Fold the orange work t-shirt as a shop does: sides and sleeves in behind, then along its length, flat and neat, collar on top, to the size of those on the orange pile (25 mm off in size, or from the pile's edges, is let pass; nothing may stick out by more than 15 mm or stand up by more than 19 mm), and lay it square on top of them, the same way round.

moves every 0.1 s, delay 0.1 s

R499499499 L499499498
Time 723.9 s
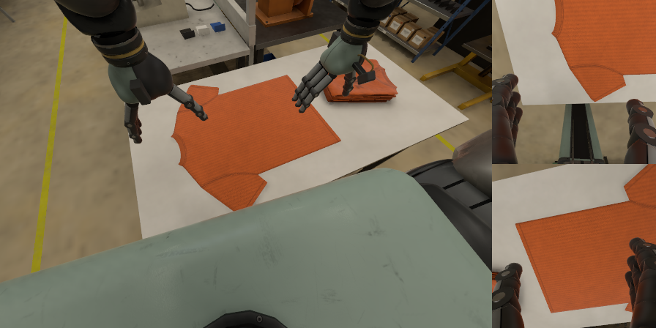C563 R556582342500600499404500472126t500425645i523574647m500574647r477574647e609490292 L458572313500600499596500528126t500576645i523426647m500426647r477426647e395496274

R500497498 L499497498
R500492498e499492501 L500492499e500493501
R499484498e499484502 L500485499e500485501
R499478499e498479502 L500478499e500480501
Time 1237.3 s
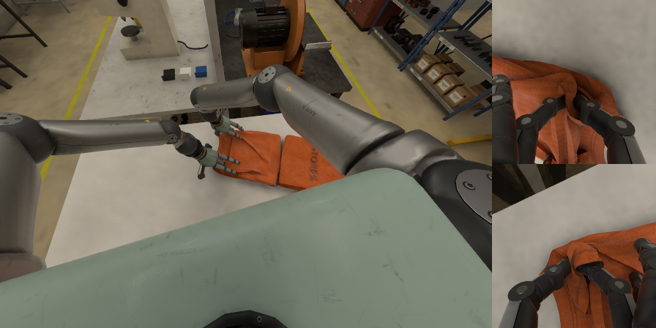C564 R477674383517593531596490475000t500489645i523578645m500507647r477578645e520566330 L471674333537593506410535524000t500507646i523416643m500489648r477411640e396562292

R497500499500500499500t500488499i500518489m500513499r500518489e492509493 L499499499501499506500t500515499i500487491m500490498r500488491
R498499499t500486500i500517489m500516500r500515491 L498499499502499506500t500518500m500487500r500487490e507494506
R498499499t500487501i500512491m500516501r500512492 L498499499501499506500t500517500m500486501
R498498500t500493501i500508494m500508501r500509493 L498498500501500506500t500509500m500493501r500493494
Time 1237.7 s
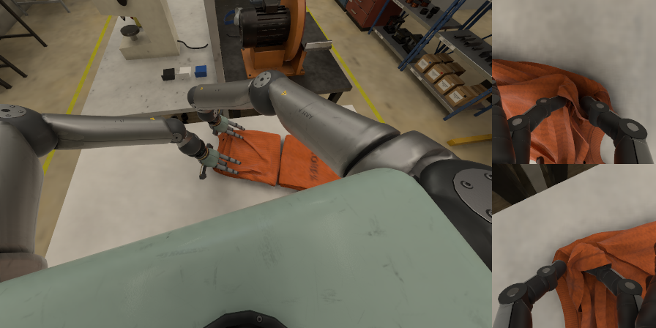C564 R475674383518593531596489475021t500479644i523597634m500519646r477596634e517568328 L470674333529595508407526524021t500519645i523405636m500481646r477402633e398559294

R498498500m500502500 L498499500501500506500t500503500i500496497m500498500
R498498500500500499500i500502498 L498500499501499506500i500496497
R498499499r500501499 L499499500502499505500i500496496
R498499499t500501500 L498499500501499505500i500496496
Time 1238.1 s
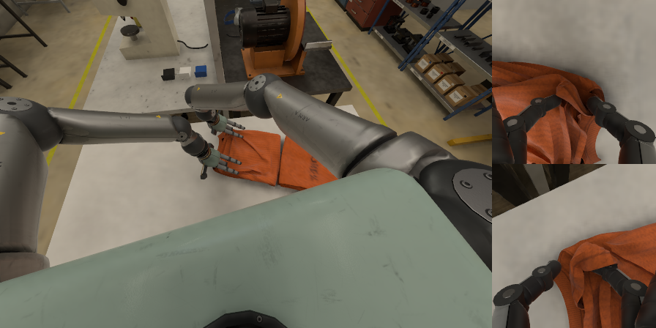C564 R474673384519593531596488475030t500475645i523602630m500523647r477603629e514568327 L468674333521597509404518523030t500525645i523401632m500477647r477397629e402557297

R499499499i500503497
L500499499501500502500
Li500496496
L501499499
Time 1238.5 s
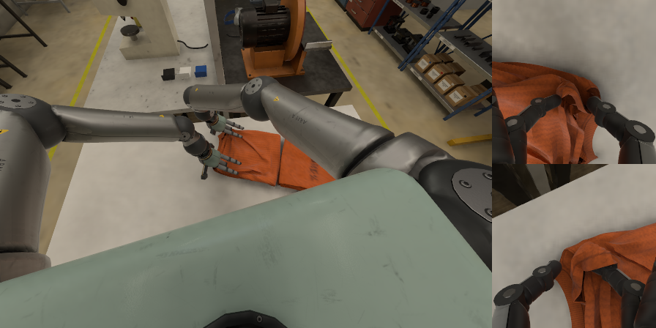C564 R473673384519593531596488475030t500476645i523601631m500523646r477603629e512569325 L468673333517598511404514523030t500525645i523402633m500477647r477397629e404557298

hold
Ri500503497
hold
R502498498 Li500496496
Rt500499500
hold
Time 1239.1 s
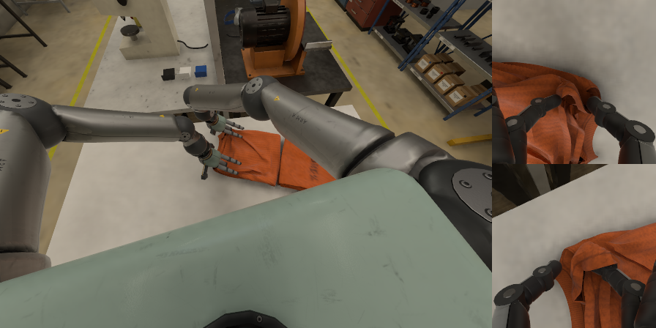C564 R473673384519593531596488475029t500476645i523601631m500523646r477603629e512569326 L468673333517598511404514523030t500525645i523402633m500477647r477397629e404557298

hold
Li500496496 B502504500
B506515500
B511528500
B514534500
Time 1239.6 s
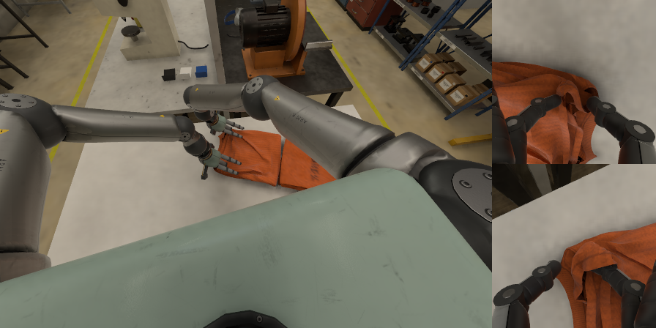C563 R472673384519593531596489475030t500475645i523601631m500523646r477603629e508569326 L467673333516598511404513523030t500525645i523402634m500477647r477397629e399557298

L494500499 B513531500
Li500496496 B507517500
hold
hold
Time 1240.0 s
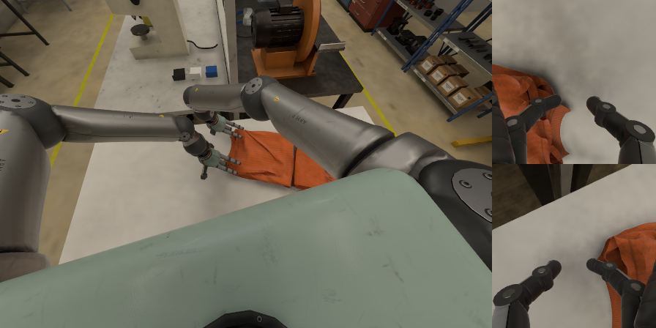C564 R475674383520593531596487475030t500475645i523601631m500523646r477603629e518568326 L470674333518598511404515523030t500525645i523403634m500477647r477397629e408557297

L509497499500500501500
Li500496497
hold
hold
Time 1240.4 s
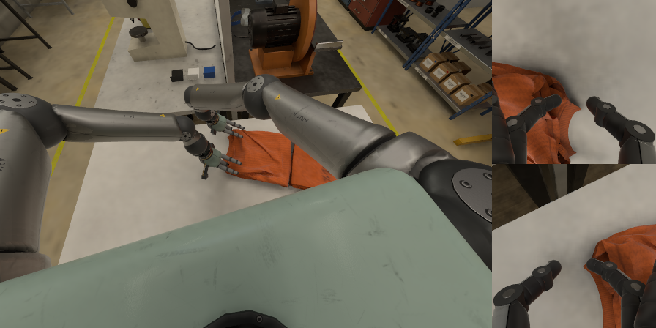C563 R472673384519593531596489475030t500475645i523601631m500523646r477603629e510569326 L467673333516598511404513523030t500525645i523403634m500477647r477397629e402557298

Li500496496
hold
Li500496497
Rm500501500 Lt500501500i500498498m500499500
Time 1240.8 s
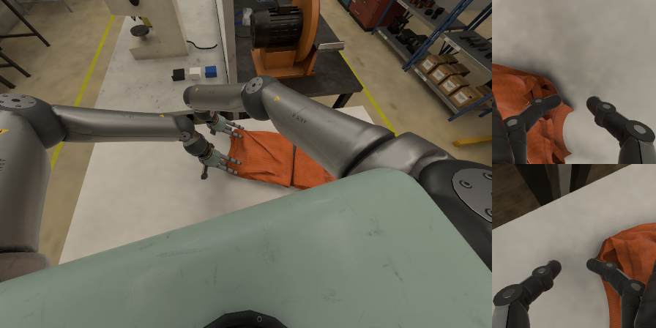C564 R473673384519593531596488475030t500475645i523601631m500523646r477603629e513569326 L468673333517598511404514523030t500525645i523401632m500477647r477397629e404557298

R501496499t500496500m500504500 L500496499t500504500i500496497m500496500
R501491498500500501500t500493500m500508500 L500492499t500508500m500492500
R503486498500500502500t500490500m500510500 L501489499t500511500i500499499m500490500
R505484499501499502500t500488500m500511500 L503487498t500512500m500489500
